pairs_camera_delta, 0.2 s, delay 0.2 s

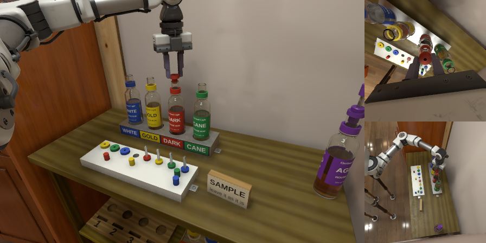R -26 -157 684, 4 87 49, 95 -19 27, 30. Base. Camera 457, -4 -88 -48

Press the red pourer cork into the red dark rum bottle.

position x=+1 y=+16 z=+8 grip=-30 | base forward=+0 left=+0 turn_left=+0.0
